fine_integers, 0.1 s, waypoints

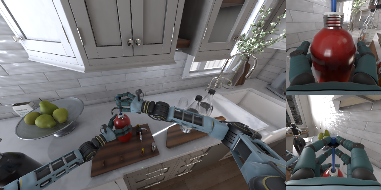R 536 -2 349, 57 82 1, 82 -57 1, 6, tips 19 -11 130, 19 11 130, -19 9 130, -19 -9 130. L 539 0 163, 57 -82 0, -82 -57 0, 112, tips 19 66 131, 19 -66 131, -19 -66 131, -19 66 131. Base. Camera 139 -23 663, 77 -21 -60, -26 -97 0
53648,-227,34925,-16358,-8588,-16522,583,1858,-1053,13018,1857,1149,13042,-1857,938,13021,-1857,-897,13016,53923,25,16266,16421,-8531,16400,11170,1856,6621,13114,1857,-6594,13108,-1857,-6583,13110,-1857,6639,13124,0,0,0

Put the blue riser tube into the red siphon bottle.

53589,-200,30896,-16392,-8590,-16524,0,1858,197,12464,1857,-1039,11945,-1857,-892,12092,-1857,801,12122,53940,-1,16251,16472,-8511,16383,11170,1856,6617,13118,1857,-6607,13089,-1857,-6672,13124,-1857,6601,13077,55,-5,-3
